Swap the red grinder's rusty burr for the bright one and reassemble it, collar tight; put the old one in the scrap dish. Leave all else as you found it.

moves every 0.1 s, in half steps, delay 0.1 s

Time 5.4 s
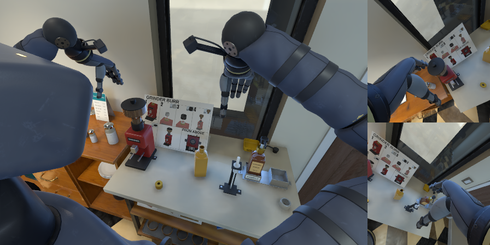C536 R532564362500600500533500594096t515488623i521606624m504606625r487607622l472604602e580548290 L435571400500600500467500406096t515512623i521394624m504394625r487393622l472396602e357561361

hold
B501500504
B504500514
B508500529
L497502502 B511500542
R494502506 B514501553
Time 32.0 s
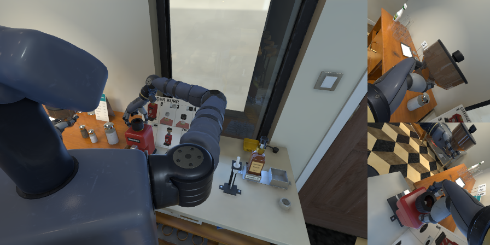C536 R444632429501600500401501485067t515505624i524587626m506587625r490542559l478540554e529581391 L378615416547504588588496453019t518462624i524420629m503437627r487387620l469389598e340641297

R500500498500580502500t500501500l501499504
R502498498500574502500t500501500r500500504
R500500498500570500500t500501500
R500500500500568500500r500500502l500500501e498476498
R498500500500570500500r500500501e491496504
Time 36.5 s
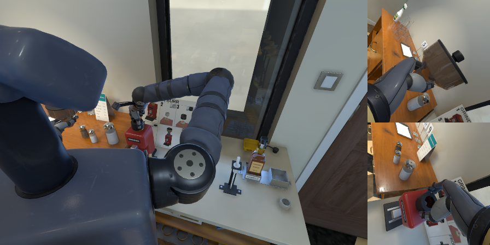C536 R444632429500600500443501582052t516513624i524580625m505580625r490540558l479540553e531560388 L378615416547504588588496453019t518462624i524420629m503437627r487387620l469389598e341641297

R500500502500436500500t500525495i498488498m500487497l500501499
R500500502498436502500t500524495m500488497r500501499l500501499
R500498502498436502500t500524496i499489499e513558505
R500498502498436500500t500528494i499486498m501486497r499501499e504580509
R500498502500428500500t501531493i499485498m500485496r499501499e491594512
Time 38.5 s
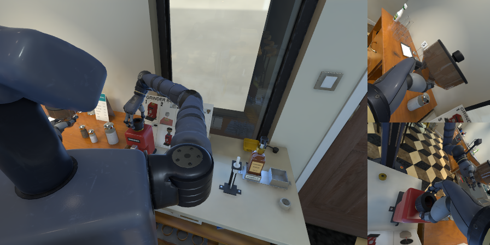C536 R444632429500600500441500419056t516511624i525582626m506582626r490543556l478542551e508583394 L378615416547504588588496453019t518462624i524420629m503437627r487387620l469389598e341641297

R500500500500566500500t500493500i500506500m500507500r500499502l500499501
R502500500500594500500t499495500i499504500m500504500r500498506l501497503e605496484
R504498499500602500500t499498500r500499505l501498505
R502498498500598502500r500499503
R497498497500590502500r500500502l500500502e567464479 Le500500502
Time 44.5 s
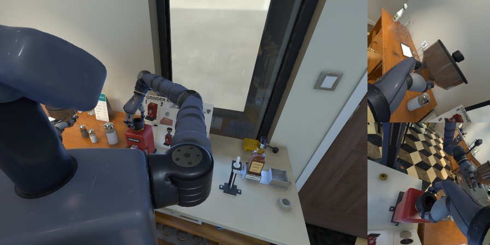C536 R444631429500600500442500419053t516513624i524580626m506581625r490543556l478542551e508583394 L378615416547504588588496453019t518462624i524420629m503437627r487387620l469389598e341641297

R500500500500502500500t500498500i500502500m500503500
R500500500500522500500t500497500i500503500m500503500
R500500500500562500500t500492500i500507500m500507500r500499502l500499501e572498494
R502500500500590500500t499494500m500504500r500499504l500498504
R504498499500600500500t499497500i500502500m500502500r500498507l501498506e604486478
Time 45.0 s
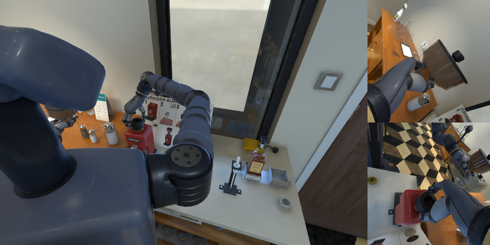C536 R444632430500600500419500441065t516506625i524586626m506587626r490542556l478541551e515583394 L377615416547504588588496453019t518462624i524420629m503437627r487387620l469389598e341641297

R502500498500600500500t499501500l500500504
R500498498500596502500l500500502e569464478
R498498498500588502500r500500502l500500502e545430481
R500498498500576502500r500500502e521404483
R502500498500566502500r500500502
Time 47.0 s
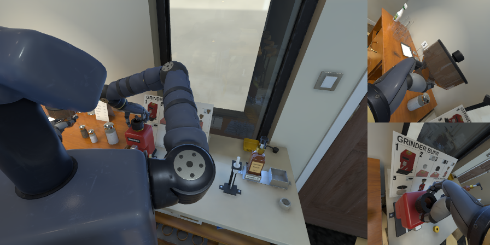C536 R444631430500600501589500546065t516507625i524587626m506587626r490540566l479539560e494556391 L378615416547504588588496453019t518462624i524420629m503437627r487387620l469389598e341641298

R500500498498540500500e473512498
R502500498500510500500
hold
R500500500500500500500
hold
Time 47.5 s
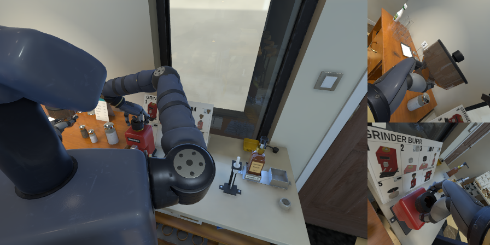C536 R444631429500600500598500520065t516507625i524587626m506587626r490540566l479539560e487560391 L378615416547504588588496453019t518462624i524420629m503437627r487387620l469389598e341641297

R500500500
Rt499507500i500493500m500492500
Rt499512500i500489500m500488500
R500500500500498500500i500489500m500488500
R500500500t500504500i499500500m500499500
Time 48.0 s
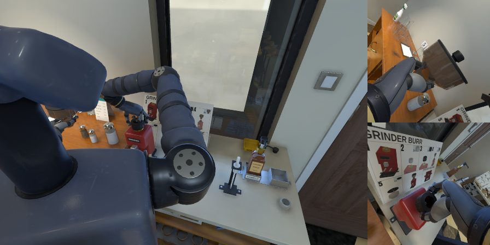C536 R444631429500600500598500520055t515511625i524581626m506581626r490540566l479539560e487560391 L378615416547504588588496453019t518462624i524420629m503437627r487387620l469389598e341641297

R500500500500478500500t501518498i499494499m500493498r500500498l500501498
R498500500500438500500t503533493i498487497m500487495r500500497l501500497
R500500500500408500500t503537491i499483497m500483495
R502498500500400502500t504538489i499480496m500480494r500500497l501500497e571464498
R502498502500400502500t503538490i499479497r500500497
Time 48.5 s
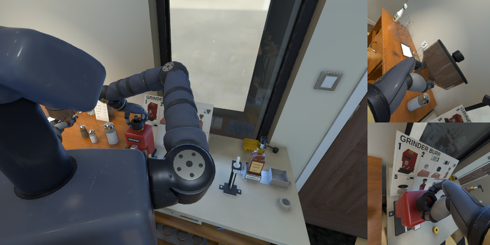C536 R444632429500600500576500565052t515513624i524581625m506581625r490540564l479539557e494556391 L378615416547504588588496453019t518462624i524420629m503437627r487387620l469389598e341641297

R500498502500398500500l500500498e583478493
R500498502500398500500i498480497r500500497l500500498
R500498500500400500500e590498490
R500498500500400502500t504539489r500501497l500501498
R500500500500402502500e579510486
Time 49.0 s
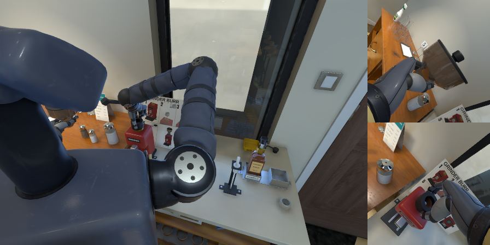C536 R444631429500600499490501599052t515513625i524580626m506580625r490540560l479540554e517551389 L378615416547504588588496453019t518462624i524420629m503437627r487387620l469389598e340641297

R502498500500408502500e556502485
R500500500500422500500r500501498l500501498
R500500500500434500500
R500498500500440502500
R498498500500440502500i498480496r499501499l500501499e528566508
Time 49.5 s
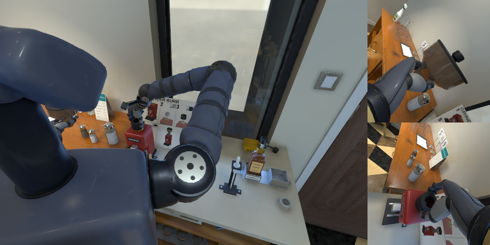C536 R444631429500600500424500564052t516513625i524580626m506580625r490541557l478541551e531554386 L378615416547504588588496453019t518462624i524420629m503437627r487387620l469389598e340641297

R498498500500438500500e529590510
R500498500500438500500e511592512
R500496500500430500500e496594511
R500496500500418500500e469590515
R500496500500410500500
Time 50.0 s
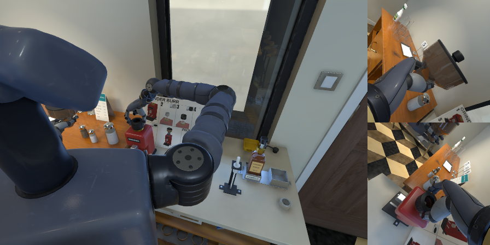C536 R444631429501600500400501508052t516513625i524580626m506580625r490542556l478542551e536575388 L378615416547504588588496453019t518462624i524420629m503437627r487387620l469389598e341641297

R500496500500402502500
R500494500500398500500
R500494500500398500500e388496520
R500494498500416500500t501538489r500501500e402482512
R500498498502456498500
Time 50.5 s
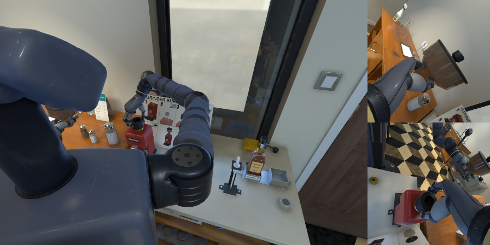C536 R444631429499600499433499426052t516513625i524580625m506580625r490542556l478542551e514584394 L378615416547504588588496453019t518462624i524420629m503437627r487387620l469389598e340641298

R502498500502488498500
hold
hold
hold
R498478498
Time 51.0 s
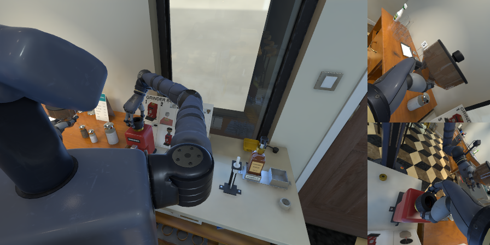C536 R444631429500600500442499419052t515513624i524580625m506580625r490543556l478542551e507583394 L378615416547504588588496453019t518462624i524420629m503437627r487387620l469389598e341641297

R499458496
R502454481500506500500
R504466462500512500500e551482497
R505480431500516500500e576492493
R505496406500520500500e589500486
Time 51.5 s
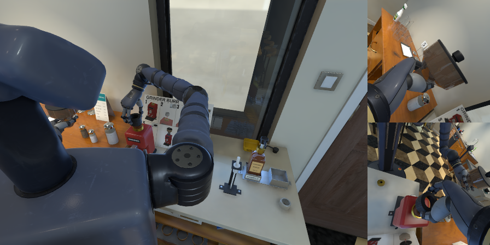C536 R444622423500600500437500422052t515513624i524580625m506580625r490543556l478542551e513579394 L378615416547504588588496453019t518462624i524420629m503437627r487387620l469389598e341641297

R507520396500524500500e588510480
R506538400498524500500e575516479
R504562411498524500500
R503580425498524500500
R503592442498524502500
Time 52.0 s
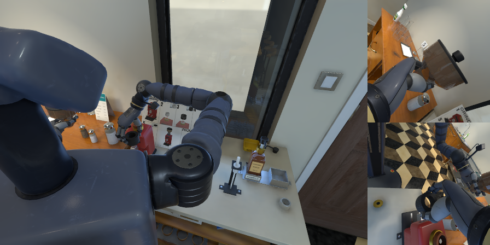C536 R445632398501600500421501438052t515513624i524580625m506580625r490543556l478542551e534582389 L378615416547504588588496453019t518462624i524420629m503437627r487387620l469389598e340641298

R502600456500524502500e529538483
R501604469500524500500e520534487
R500606475500524500500
R502608483500524502500
R502606489500522502500
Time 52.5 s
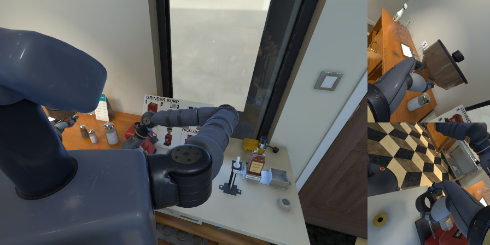C536 R445660388500600500409500458052t515513624i524580625m506580625r490543556l478542551e540593385 L378615416547504588588496453019t518462624i524420629m503437627r487387620l469389598e340641298

R501600494500520500500e494542491
R500588498500516500500e488534494
R500562500
R502534498t504538489m500481495
R500514500
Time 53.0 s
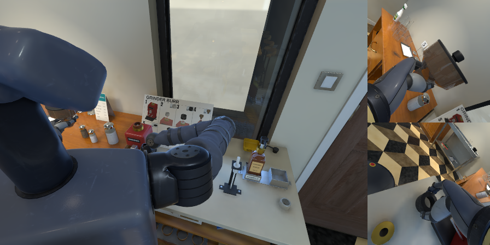C536 R445683387500600499404500470052t515513624i524580625m506580625r490543556l478542551e539604382 L378615416547504588588496453019t518462624i524420629m503437627r487387620l469389598e341641297

hold
hold
hold
hold
R502500500500502500500t503529494i498485498m500485497
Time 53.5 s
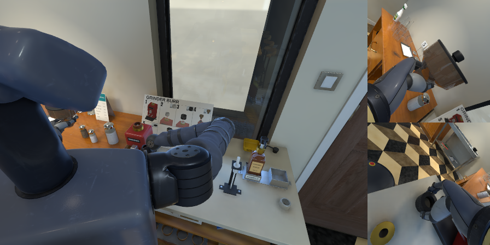C536 R445684387500600500405500470052t515513624i524580625m506580625r490543556l478542551e538605382 L378615416547504588588496453019t518462624i524420629m503437627r487387620l469389598e341641297

Rt501510499i499495499m500495499
Rt500499500i500501500m500501500
R500498500t499498500i500502500m500502500
Rt500497500i500503500m500503500
R500494500t500497500i500504500m500504500
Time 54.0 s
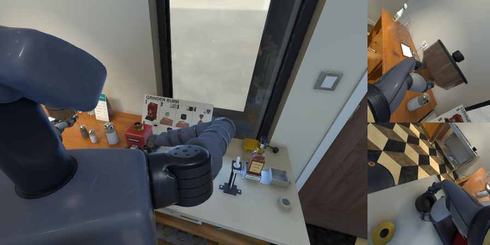C536 R445684387500600499404500471057t515510624i524582625m506582626r490543556l478542551e539605382 L378615416547504588588496453019t518462624i524420629m503437627r487387620l469389598e341641297

R500476500t500489500i500511500m500511500r500498503l500498504
R500452500t500492500i500507500m500508500r500497504l500499503
R500422500500504500500t500496500m500504500r500499505l501498506
R500402502500508500500r500499503
R499392504500510500500r500500502l500500503e519444504
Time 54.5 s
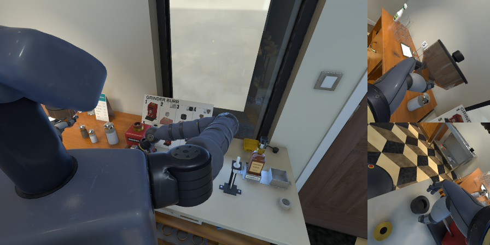C536 R445671387500600500404500473074t515502624i524590625m506591626r490541561l478540555e541600382 L378615416547504588588496453019t518462624i524420629m503437627r487387620l469389598e341641297

R500392508500510500500t500501500i499500500r500500502l500500502e515444503
R500392516500510500500r500500502l500500502e515448501
R499394523500510500500r500500502e509448502
R497398533498510498500r500500502e505454503
R498402546498510498500r500500502l501500501e497458505
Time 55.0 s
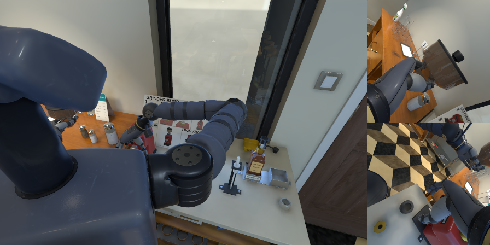C536 R445641391500600500402500483073t515503624i523590625m506590626r490540564l478540559e546585383 L378615416547504588588496453019t518462624i524420629m503437627r487387620l469389598e341641297

R498412562500510500500r500500502e490464509
R495426577500512500500e480472511
R494448592500512500500l500499500e473480515 Le502498498
R496470599500510500500e467488516
R496492599500510500500
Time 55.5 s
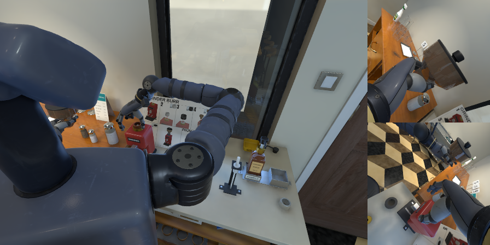C536 R444622412500600500400500493073t515503624i523590625m506590626r490540566l479539559e542577385 L378615416547504588588496453019t518462624i524420629m503437627r487387620l469389598e341641297

R496512591500510500500
R498526562502508500500
R499530531
R500520510
R500508502
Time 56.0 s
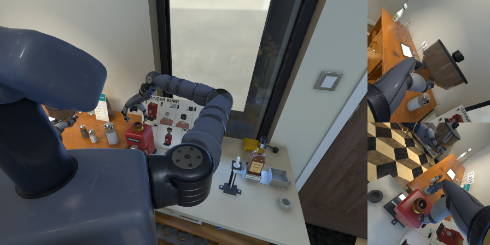C536 R444626429500600499400500499073t515503624i523590625m506590626r490540566l479539559e534579389 L378615416547504588588496453019t518462624i524420629m503437627r487387620l469389598e341641298

hold
hold
hold
R500514498t500508500i500495500m500495500
R500528498t500510500
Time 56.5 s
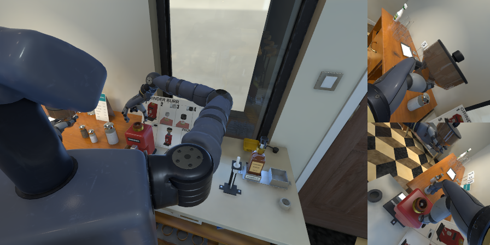C536 R444627429500600500400500500073t515503624i523590625m506590626r490540566l479539559e534580389 L378615416547504588588496453019t518462624i524420629m503437627r487387620l469389598e341641298

R500530500t500505500i500495500m500495500
R500524500t500504500i500495500m500495500
R500514500i500495500m500495500
R502506498t500509499m500496499r500500499
Rt500501500m500498500r500500501
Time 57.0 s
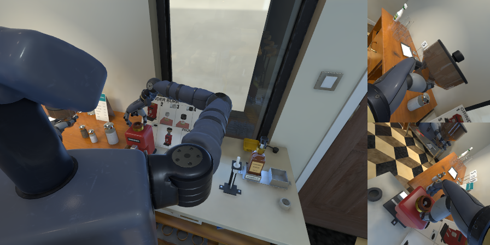C536 R444633429500600500400500500055t515512624i523582625m506582626r490540566l479539559e534583389 L378615416547504588588496453019t518462624i524420629m503437627r487387620l469389598e341641298

Rt500508499i500495500m500495499r500500499
Rt500497500i501500500m500501500r500500501
Rm500501500
Rt500502500i500496500m500496500
Rt500511500i500488500m500488500
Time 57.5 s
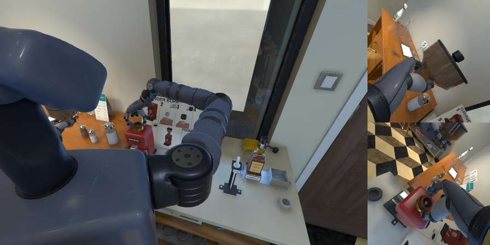C536 R444633429500600500400500500051t515514624i524580625m506581625r490540566l479539559e534583389 L378615416547504588588496453019t518462624i524420629m503437627r487387620l469389598e341641298

hold
Rt500511500i500489500m500489500
Rt500505499i499498499m500498499r500500499
R500500500t502520495i498492498m499492497r500500497l500501498
Rt503533488i498486495m499486493l501500497
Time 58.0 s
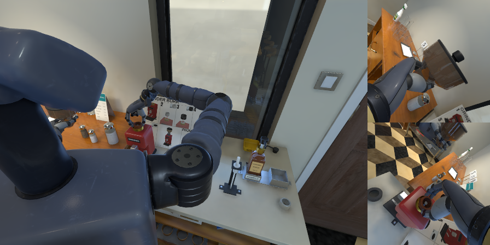C536 R444633429500600500400500500037t515520625i524571626m506572626r490540566l479539559e534583389 L378615416547504588588496453019t518462624i524420629m503437627r487387620l469389598e341641298

Rt503535487i498483495m499484493r500500497l501501497
R500496500t503536487i498480494m500481493r500500497l501501497
R500482498r500500497e502486500
R500462500500502500500r500500497l500500498e504474499
R507440505500510500500r500500497l500500498
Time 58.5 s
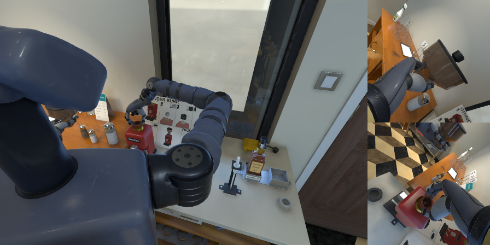C536 R444631429500600500400500500033t515522624i525570625m506571625r490540561l479540555e534582389 L378615416547504588588496453019t518462624i524420629m503437627r487387620l469389598e341641297

R517424511500520500500
R537424526500530500500r500501497l500501498
R558432538500534500500
R572444545500536500500e540470478
R578456546500538500500r500501499l500501499e542472476
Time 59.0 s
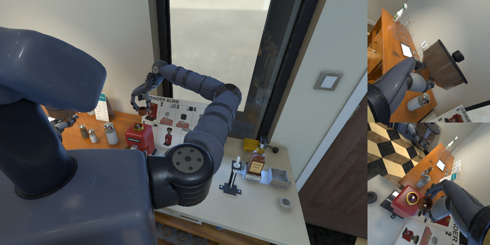C536 R454612436500600500403500524033t515522624i525570625m506571625r490541557l478541552e539573386 L378615416547504588588496453019t518462624i524420629m503437627r487387620l469389598e341641298

R584464544500538500500e543480474
R587468541500538500500e541488474
R591474539500538500500r499501499e541492472
R593478538500538498500e535488474
R594482536500538498500
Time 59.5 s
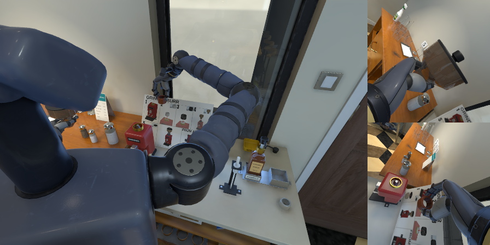C536 R478604447499600500418500557033t515522624i525570625m506571625r490542556l478542551e551568379 L378615416547504588588496453019t518462624i524420629m503437627r487387620l469389598e341641297

R595484531502536500500
R597490527502536500500
R598490525500538500500
R600492522500538500500e529496473
R599496520500538498500e528498471
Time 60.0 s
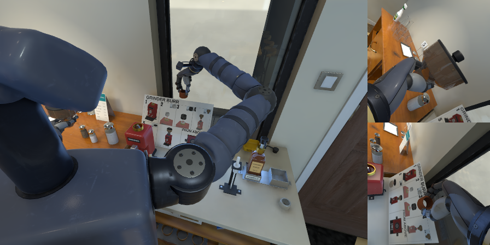C536 R505601455499600500443500582033t515522624i525570625m506571625r490542556l478542551e560568371 L378615416547504588588496453019t518462624i524420629m503437627r487387620l469389598e341641297

R600500516500538498500e526498471
R601502512500538500500
R601506510500538500500
R602510507500538498500
R601512503502536498500
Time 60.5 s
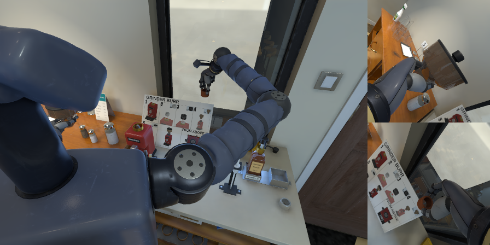C536 R533602459499600500477500597033t515522624i525570625m506571625r490542556l478542551e567568363 L378615416547504588588496453019t518462624i524420629m503437627r487387620l469389598e341641297

R600516500502536500500
R598520496500538500500t505536486
R597524494500538498500
R597530492500538498500
R594536489500538500500e514506480
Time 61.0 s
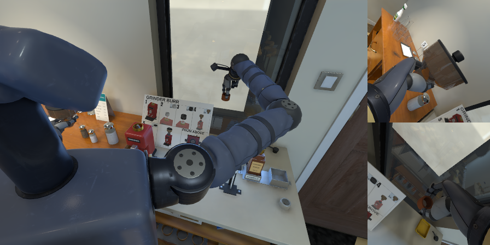C536 R560608458500600500512500599033t516523624i525571625m506571625r490542556l478542551e573572357 L378615416547504588588496453019t518462624i524420629m503437627r487387620l469389598e341641297

R591542485500538500500e514506478
R588546482500538498500
R582552481500538498500
R578560480502538500500
R571568480502536500500
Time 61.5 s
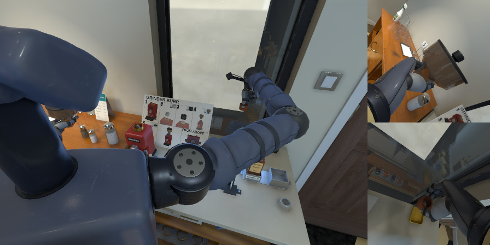C536 R584621453500600500547500588033t516523624i525571625m506571625r490542556l478542551e576575351 L378615416547504588588496453019t518462624i524420629m503437627r487387620l469389598e341641297

R565574479500536500500
R557580481500538500500
R549584483500538498500
R538590485500538498500
R530594487500538500500e481516533
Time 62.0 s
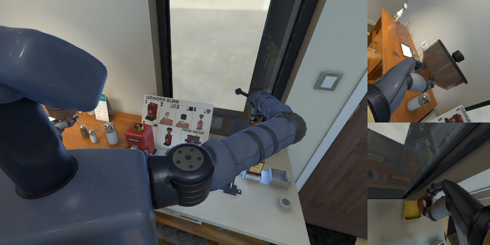C536 R601643448500600500575500566033t516523624i525571625m506571625r490542556l478542551e576579351 L378615416547504588588496453019t518462624i524420629m503437627r487387620l469389598e341641297

R522594489500536500500e474520541
R515590493500536498500e467530544
R507580496500530498500t503536486i496480494e465532543
R502562498500522500500
R500532498
